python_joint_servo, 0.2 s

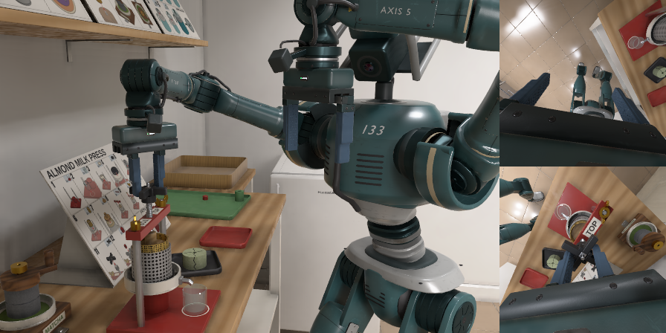R joints 112 19 -98 66 -70 97 132, 544 -102 259, 0 1 -100, 100 9 0, 34. L joints 150 39 -118 101 135 -97 53, 375 182 362, 0 0 -100, 0 -100 0, 110. Torso joints 413. Base. Camera 843 736 491, -52 -83 -21, -85 53 0
right.servo_j([1.961, 0.325, -1.715, 1.153, -1.220, 1.699, 2.308])
right.gripper.move(0.034)
left.servo_j([2.612, 0.679, -2.057, 1.757, 2.360, -1.685, 0.925])
left.gripper.move(0.110)
torso.move(0.413)
base.move(0.000, 0.000, 0.000)

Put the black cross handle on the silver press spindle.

right.servo_j([1.961, 0.325, -1.717, 1.155, -1.221, 1.697, 2.317])
right.gripper.move(0.047)
